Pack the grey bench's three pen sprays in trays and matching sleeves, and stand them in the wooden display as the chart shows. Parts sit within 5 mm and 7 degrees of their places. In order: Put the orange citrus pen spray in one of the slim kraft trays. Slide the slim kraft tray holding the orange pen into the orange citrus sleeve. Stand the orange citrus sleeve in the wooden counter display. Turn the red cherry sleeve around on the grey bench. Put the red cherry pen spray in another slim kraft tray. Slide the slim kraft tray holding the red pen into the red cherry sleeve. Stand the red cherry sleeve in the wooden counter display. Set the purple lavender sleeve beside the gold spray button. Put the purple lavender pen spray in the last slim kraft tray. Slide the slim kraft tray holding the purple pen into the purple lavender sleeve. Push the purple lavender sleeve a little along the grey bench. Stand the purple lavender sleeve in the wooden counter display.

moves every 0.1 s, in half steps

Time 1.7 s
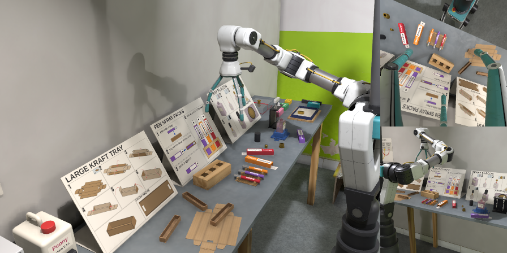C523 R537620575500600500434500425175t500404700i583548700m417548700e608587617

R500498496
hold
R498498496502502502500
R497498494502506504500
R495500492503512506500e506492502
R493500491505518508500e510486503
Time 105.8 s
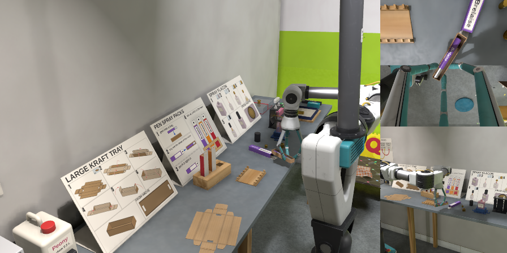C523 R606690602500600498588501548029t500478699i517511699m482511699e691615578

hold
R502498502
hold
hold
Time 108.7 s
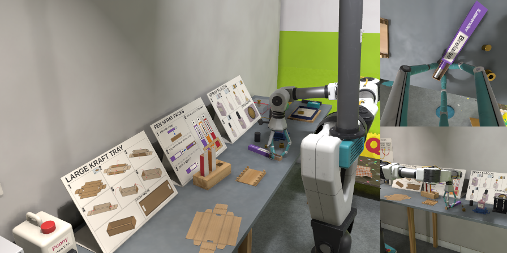C523 R597700625499600500574501567029t500478699i517511699m482511699e678611588

Rt500503499i498498499m502498499
Rt500501500i499499500m501499500
R502498494t500499500i501500500m499500500
R507498491500502498500t500499500i501501500m498501500
R513498483500506498500t500498500i502501500m498501500
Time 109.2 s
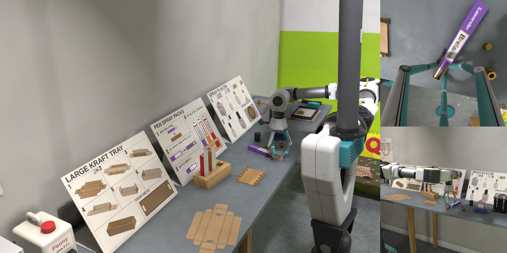C523 R597700624499600500574501567032t500476700i517512699m482512699e678611588

R518498477502512500500t500498500i503501500m497501500
R516498475503534506500t500495500i506503500m495503500
R508498479505556510500t500495500i507503500m494503500
R499496486507572513500t500496500
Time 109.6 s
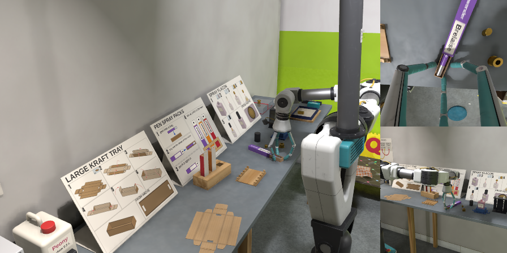C523 R600700621496600503588502548045t500471700i524515699m476515699e683612585

R493496491509574513500i503501500
R486496501507552509500
R483498511i501500500
R478496518
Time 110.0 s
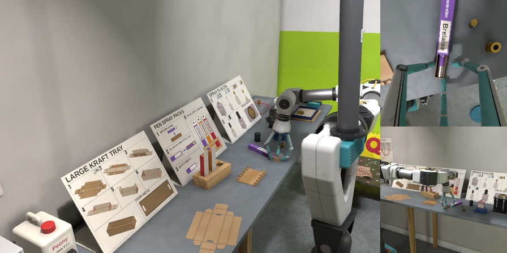C523 R597700622493599508598505521047t500470700i526515699m474516699e685613584

R478496522500502500500
R478494520
R480496520
R480496520e474490518
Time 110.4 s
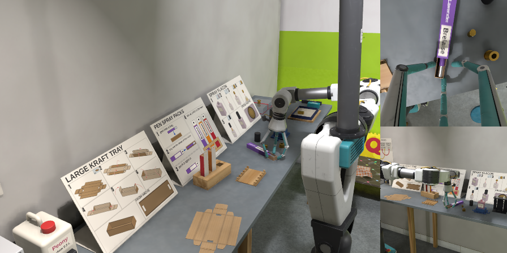C523 R593700626493599508598505521048t500470700i526515699m474516699e680612587

R480496520e474488518
R478496520e474488518
R478496520
R480496522
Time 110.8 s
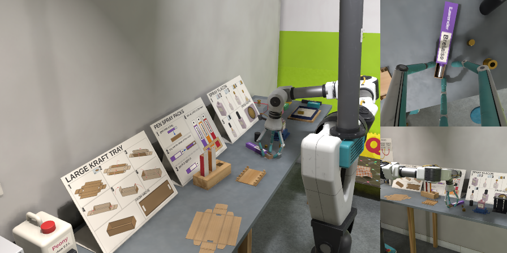C523 R590700630493599508598505521048t500470700i526515699m474516699e676610589

R480496520
R480496518
R478496520
R480494520
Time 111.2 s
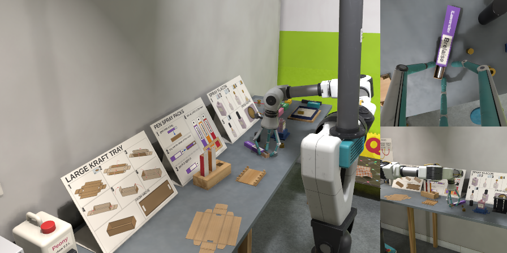C523 R586700634493599508598505521048t500470700i526515699m474516699e671609592

R478494520
R480496520
R480496518
R487496513
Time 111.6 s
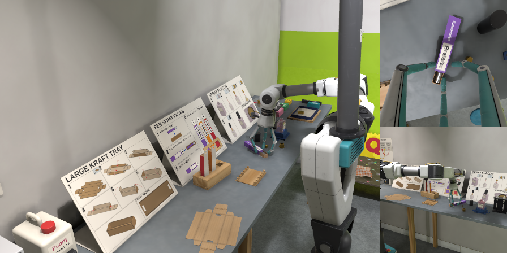C523 R582699638493599508598505521048t500470700i526515699m474516699e667608594

hold
hold
hold
hold
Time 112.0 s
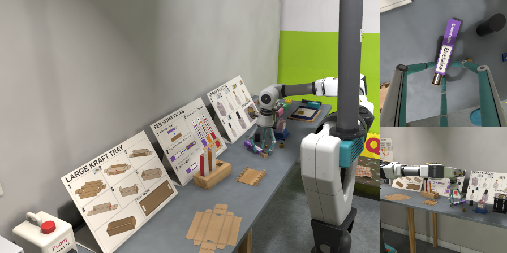C523 R582699639493599508598505521048t500470700i526515699m474516699e666608595

hold
hold
R500496496
hold
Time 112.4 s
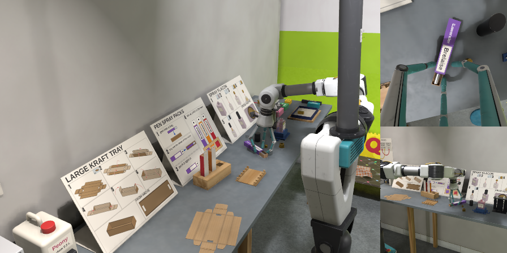C523 R582699639493599508598505521048t500470700i526515699m474516699e666608594

hold
hold
hold
hold
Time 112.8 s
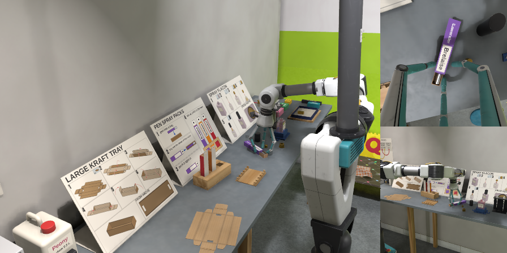C523 R582699639493599508598505521048t500470700i526515699m474516699e666608594

hold
hold
hold
hold
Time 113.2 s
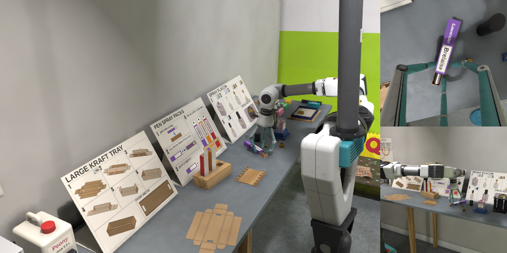C523 R582699639493599508598505521048t500470700i526515699m474516699e666608594

hold
hold
hold
hold
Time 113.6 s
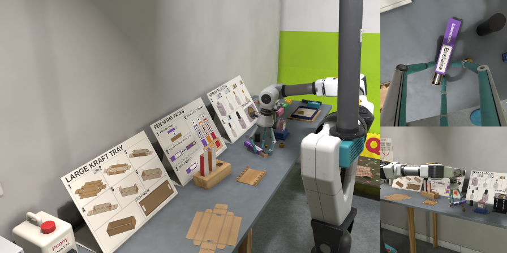C523 R582699639493599508598505521048t500470700i526515699m474516699e666608594

hold
hold
hold
hold
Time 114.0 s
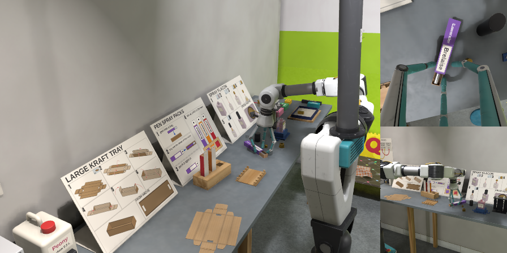C523 R582699639493599508598505521048t500470700i526515699m474516699e666608594

hold
hold
hold
hold
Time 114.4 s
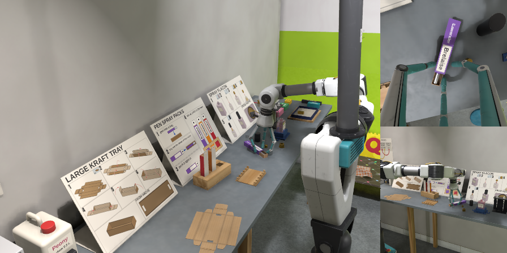C523 R582699639493599508598505521048t500470700i526515699m474516699e666608594

hold
hold
R507498485
R514498471
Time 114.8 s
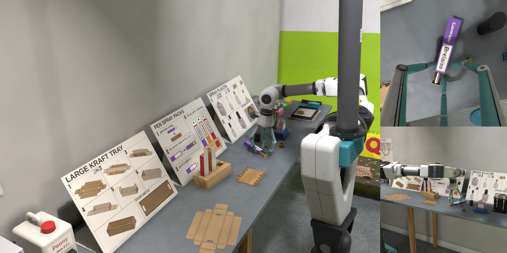C523 R583699638493599508598505521048t500470700i526515699m474516699e666608594

R522498456
R522498452500504500500
R511500459500518500500
R498500474500536500500
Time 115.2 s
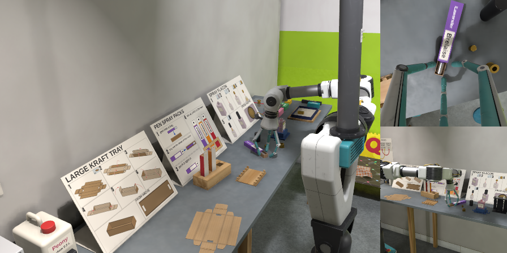C523 R586700631493599509599506515048t500470700i526515699m474516699e672609592

R489500485500542500500
R489500491500540500500
R493498493500526500500
hold
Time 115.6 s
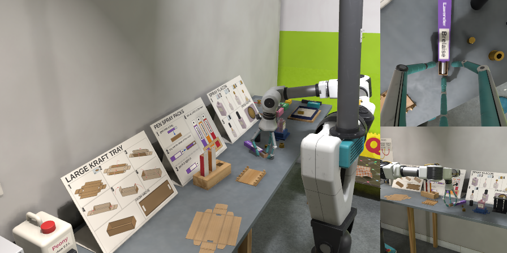C523 R584700630495599510600506493048t500470700i526515699m474516699e670609593

hold
R500498496
hold
R500498498t500503500i498499500m501499501
R498498504t500503499i497498499m503498499
R495496512t500505499i495497499m504497499e487490507
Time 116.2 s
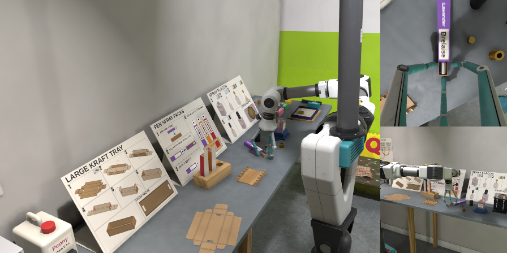C523 R584700630495599510600506493043t500473699i524514699m476514699e669609593

R490496519t500501500i500499500m501499500e481490508
R488494523t500503500i497498500m503498500
R488496523t500498501i501501501m499500501
R488494523500500500500
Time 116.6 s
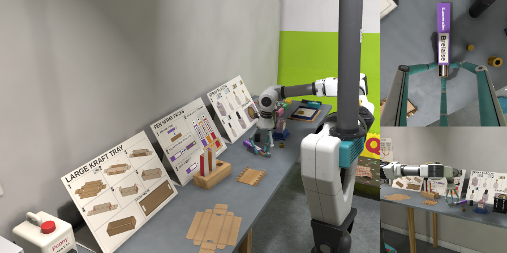C523 R582700634495599510600505493038t500475699i522513699m478513699e666607594

R488494525
R488494525i501500500
R488494525
R486494523
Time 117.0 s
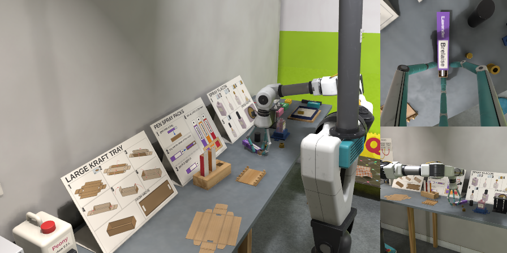C523 R580699639495599509600505493042t500472700i524514699m476513699e663606596

R486494523
R488496523
R493496515
hold
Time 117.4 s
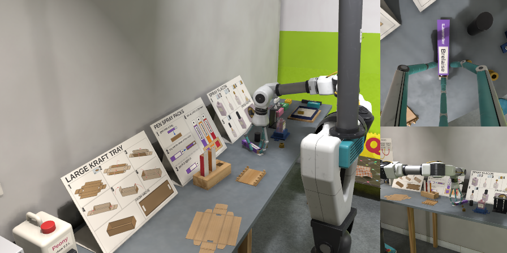C523 R578699643495599509600505493042t500472700i524514699m476513699e659606597

hold
hold
R498498502
R496500506
R491498515
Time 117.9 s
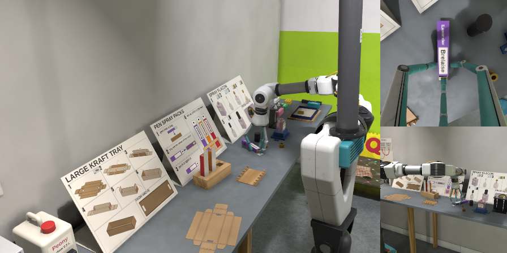C523 R577699644495599510600505493042t500472700i524514699m476513699e658606597

R488496519
R491494515
hold
hold
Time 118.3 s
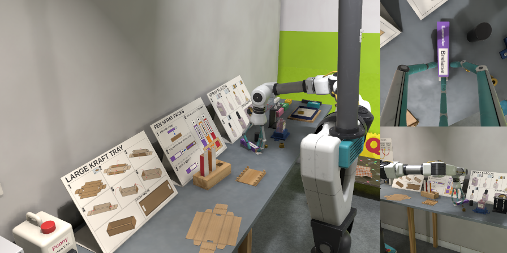C523 R576699647495599509600505493042t500472700i524513699m476513699e656606598

hold
Rt500504500i498499500m502499500
Rt500509500i493496500m507496500
Rt500502499i498499499m502499499
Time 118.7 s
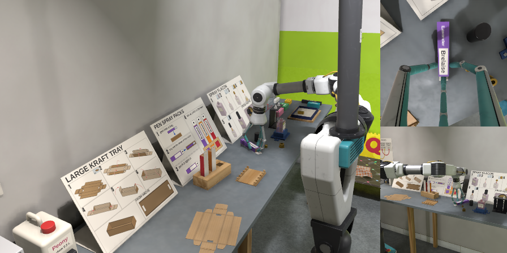C523 R576699647495599510600505493033t500478700i520512699m480511700e656606598

Rt500506498i492495498m508495498
R502496496500498500500t500506498i492496498m508496498
R507492489500488500500
R514488479500476500500i493496498
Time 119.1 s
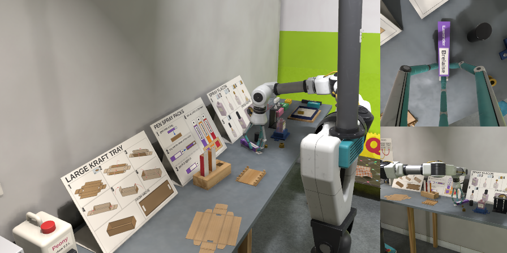C523 R576699647495599509600505495030t500479699i519511699m482511699e656606598

R521490470500462500500i493495498m506496498
R525494464500452500500m506496498
R523500468500456500500i493494498
R518504475500468500500
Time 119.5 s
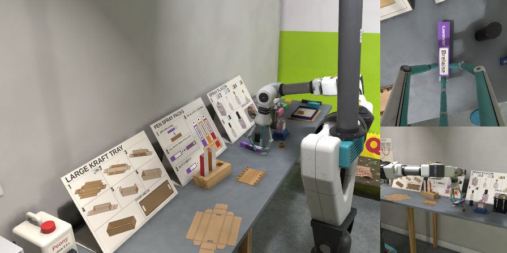C523 R580699641493599508597505522029t500479699i518511699m482510699e663607596

R509504485500482500500m506497498
R503500490t500506498
hold
hold
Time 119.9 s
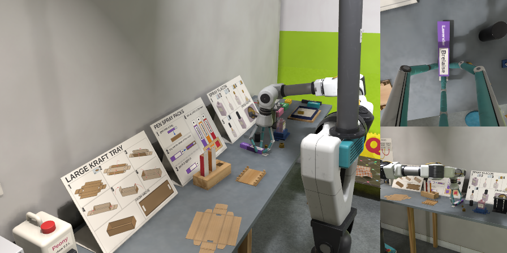C523 R581699640492599507596505528029t500479699i519511699m483510699e665608595

hold
Rt500503499i496497498m503498499
Rt500500501i499500500m500499500
Rt500499500i501501500m499500500
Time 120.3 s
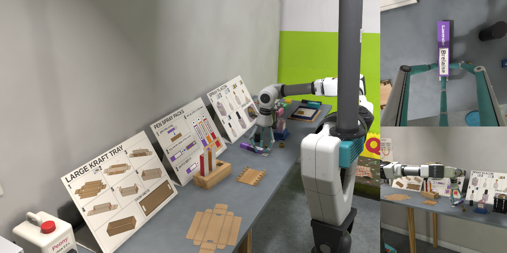C523 R581699640492599507596505528030t500478699i519511699m482510699e665608595

Rt500498500i501501500m498501500
Rt500498499i502501500
Rt500497500i502501500m498502500
Rt500497500i504502500m497502500
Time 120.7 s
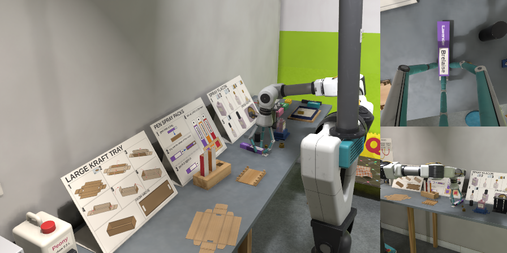C523 R581699640492599507596505528036t500475699i521513699m480512699e665608595

Rt500497500m496502500
Rt500497500m497502500
hold
R504494494501506508500t500499501m499501501
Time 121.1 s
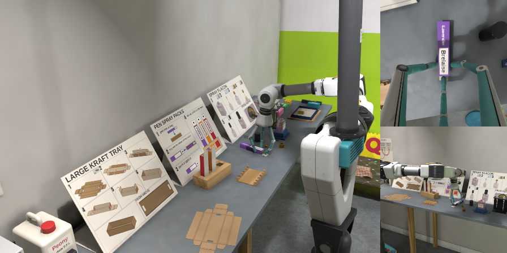C523 R581699640492599507596506528043t500472699i524514699m476514699e665608595

R513486489504516520500
R523482484507530539500
R526482480509544555500
R524488482511552565500
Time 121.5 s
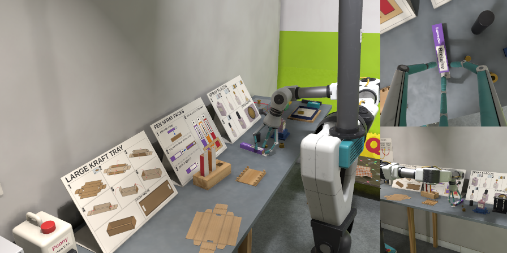C523 R583697638471594515596528509043t500472700i524514699m476514700e679611587

R517494483512556571500
R513498487514558573500e605538398
R509500487514558573500e590538403
R507502487512556571500e565538419
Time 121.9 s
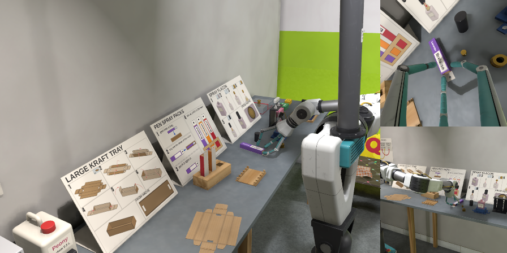C523 R584696638443573538573566482043t500472700i524514699m476514700e699618570

R503504486511550565500e552548428
R501504486509542559500e538574431
R499500488508536551500e526606426
R497502490507530541500e514622423
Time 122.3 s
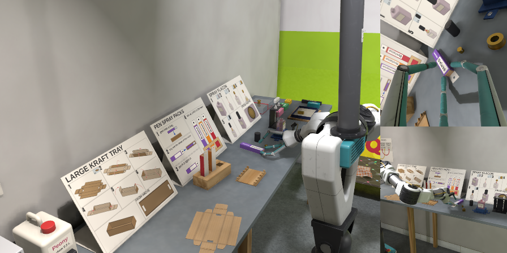C523 R584695638434549558540587471043t500472700i524514699m476514700e707631557

R495500492506520527500e503590446
R495500494e498546474
Re499512494
hold
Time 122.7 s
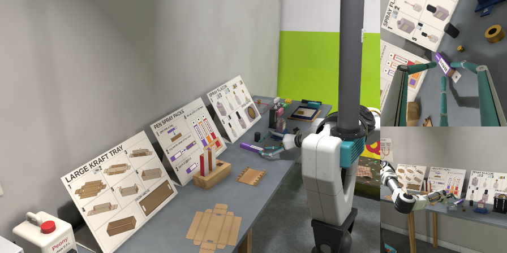C523 R583695638434542563530591471043t500472700i524514699m476514700e707643549

hold
R496506502
R494514505
R492518505
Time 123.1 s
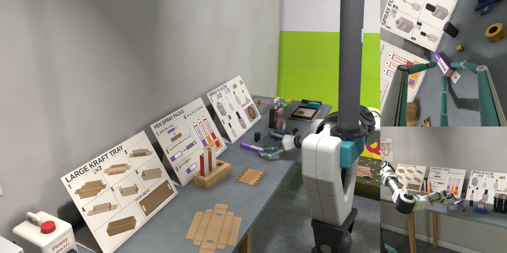C523 R583697639434542563531591471043t500472700i524514699m476514700e706644550

R494516505
R496508502
hold
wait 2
Rt500506500i496497500m505497500
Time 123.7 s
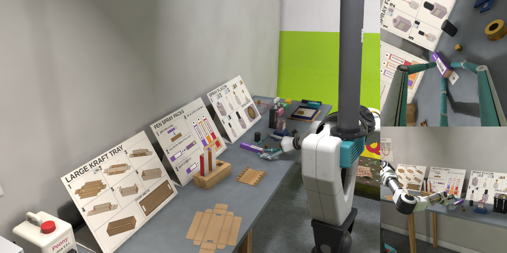C523 R582699639435542563531591471043t500472700i524514699m476514700e705645551

hold
Rt500506500m505497500
Rt500506500i496498500m505497500
Rt500506500i496498500m505497500
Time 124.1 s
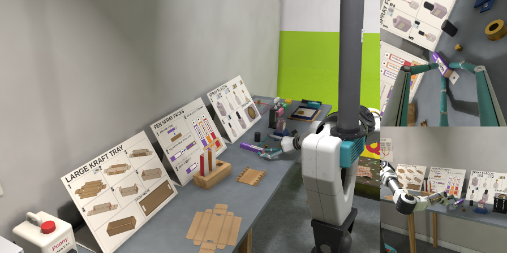C523 R582699639435542563531591471032t500479700i521511699m480512700e705645551

Rt500506500i499500500m501499500
Rt500506500i500501500
Rt500506500
Rt500506500m501500499
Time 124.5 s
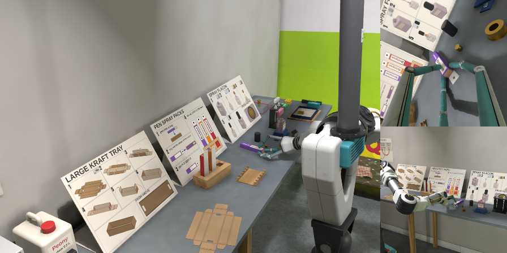C523 R582699639435542563531591471025t500488700i521511700m481510700e705645551

Rt500506500
Rt500506500
Rt500502500
Rt500504498i493496498m507496498
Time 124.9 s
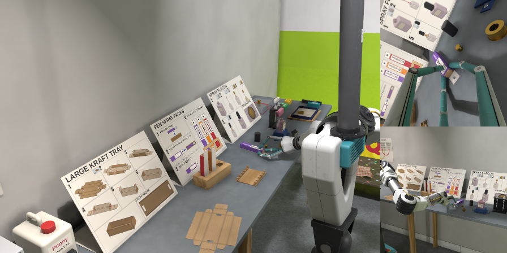C523 R582698639434542563531591471022t500493700i521512700m481511700e705645551

Rt500506497i489494497m511494497
R498486498
R498462498t500507497
R493430493489498491500t500506498
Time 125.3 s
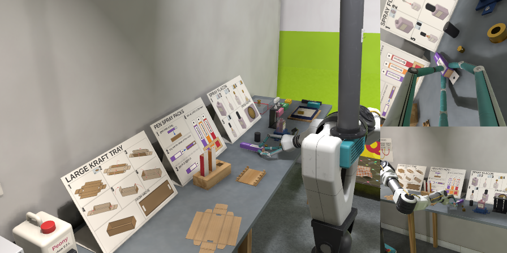C523 R582696640435542563530591471019t500494699i519511699m483509699e705644551

R479400484470498477500i490495497e492380576
R453384466455494466500e465376603
R431386442449492462500
R418396421449490462500
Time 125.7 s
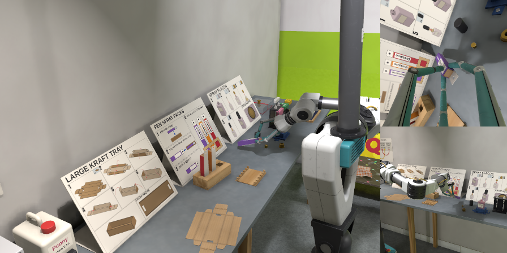C523 R575678633444568547548573451019t500494699i519510699m483509699e701625566

R415406409453492462500
R412416406455492464500
R408426404457492464500
R404434406459490464500i489496497m510496497e354398586
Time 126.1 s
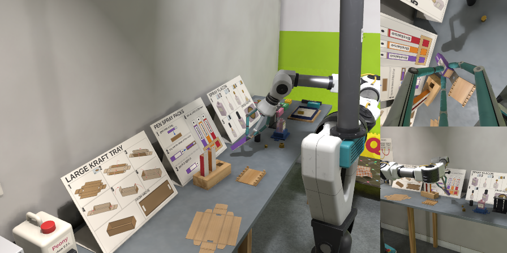C523 R562667618457587526562549438019t500494699i519510699m483509699e681608586

R397440407459488464500e339398573
R395448415455488462500e329404558
R390458423451486460500e312422544
R397470437453486462500e319446529
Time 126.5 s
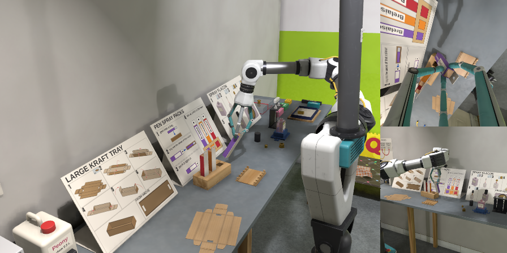C523 R543658599481598494575510435018t500495699i519511699m483509699e650590598

R413482459460488469500e342470515
R442490477472492478500i490495497m511497497
R473496490485494489500
R492496495
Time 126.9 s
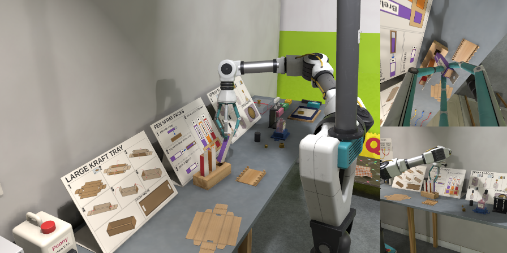C523 R534657594495597477579490439019t500495699i519511699m483510699e627586599

hold
hold
hold
hold
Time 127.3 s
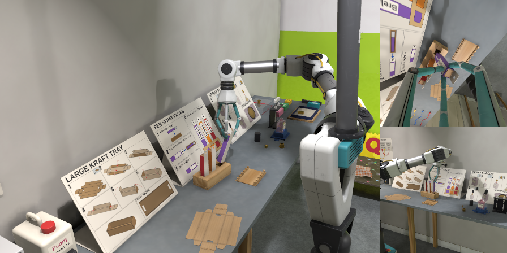C523 R534657594495597477579490439019t500495699i519511699m483510699e626586599

R492502505498506496500t500504499i489497497
R483508513495512494500
R483512513
R489514507498506496500
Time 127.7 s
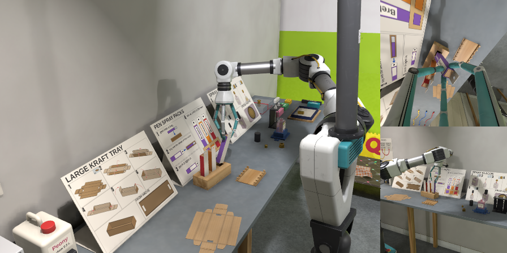C523 R532659596497597475575486436019t500495699i519511699m483510699e623587599

R498510500
R502508498
R506506497
R512504497
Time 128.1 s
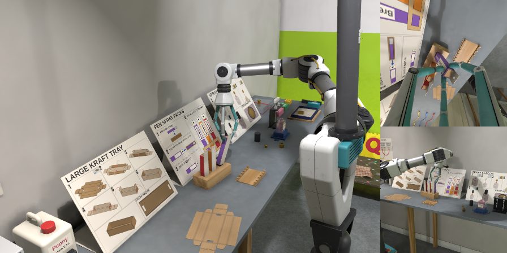C523 R532661597497597475575486435019t500495699i519511699m483510699e622588600

R508506497500500498500
R496508498501500494500
R476514496502500482500
R460516495502500472500
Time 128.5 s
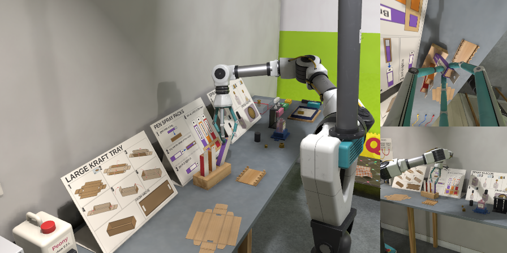C523 R531663597503597475574481435019t500495699i519511700m483510699e619588600

R451524492503500466500
R451530492505500466500
R458532493504500470500
R470530494504500478500
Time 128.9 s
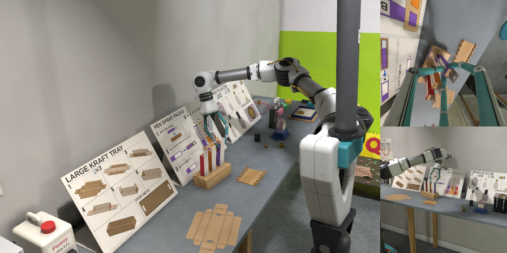C523 R524668596522595477569468435019t500495699i519511700m483510699e598589595

R484518495
hold
R500498498
hold
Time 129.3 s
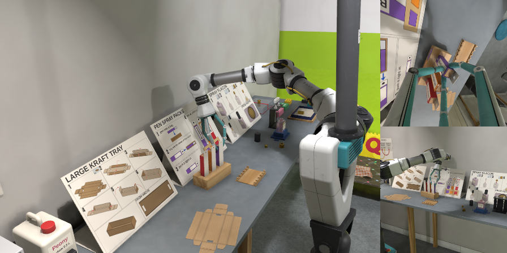C523 R523670596525594478568466434019t500495699i519511700m483510699e592590594

hold
Rt500502500i494499499m505498499
R498498498t500499500i500500501m500500501
Ri501500500m499500500
R498498500t500498499i501501499m499501499
